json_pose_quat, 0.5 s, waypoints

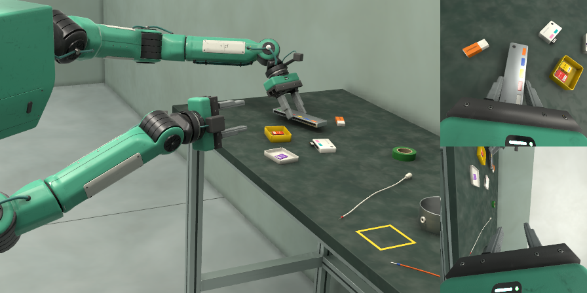R 632 230 1052, 30 95 -2, -21 8 98, 46. L 485 809 881, 61 -17 -77, -25 -97 1, 46. Camera 1418 -1087 1553, -50 79 -35, 84 54 3
{"right": {"position": [0.632, 0.230, 1.052], "rotation": [0.184, 0.031, 0.712, 0.676], "gripper": 0.046}, "left": {"position": [0.485, 0.809, 0.881], "rotation": [0.051, 0.933, -0.118, 0.335], "gripper": 0.046}}

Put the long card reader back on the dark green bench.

{"left": {"position": [0.485, 0.809, 0.864], "rotation": [0.049, 0.933, -0.119, 0.336], "gripper": 0.036}}
